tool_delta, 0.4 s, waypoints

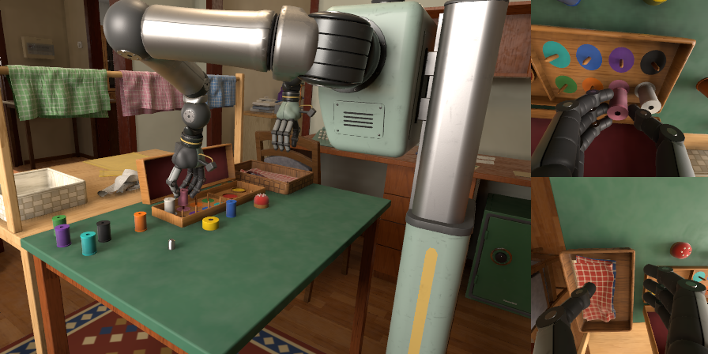R 88 218 1206, 0 100 -1, -52 -1 -85, 69, tips 0 -44 145, 23 43 146, 0 43 147, -23 43 146. L -226 325 975, -20 97 16, -59 1 -80, 25, tips 0 20 145, 23 -17 146, 0 -23 147, -23 -17 146. Base. Camera 389, 1 27 96, 100 -4 0

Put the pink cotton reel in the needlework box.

R500500500500500500501t500500500i500500500m500500500r500500500 L502500506500500500485t500499500i500499500m500504499r500498500 B500500500
